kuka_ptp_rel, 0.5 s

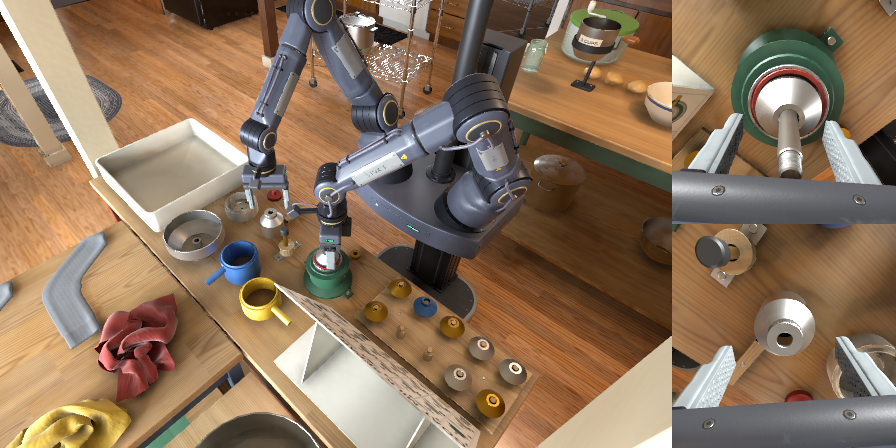R joints -5 26 -12 109 -21 45 -36, 430 -260 891, 0 0 -100, 71 -71 0, 86. L joints -26 45 7 97 -28 53 2, 433 -7 894, 0 0 -100, -76 -65 0, 68. Torso joints 494. Base. Camera 883 454 1670, -49 -49 -72, -70 71 0

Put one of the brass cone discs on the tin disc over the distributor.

R: PTP_REL {A1 0.02, A2 0.07, A3 0.01, A4 -0.09, A5 0.02, A6 0.04, A7 -0.02}
L: PTP_REL {A1 12.37, A2 -7.38, A3 -2.83, A4 9.13, A5 -2.45, A6 -6.02, A7 -11.23}
L: GRIP(72.2)
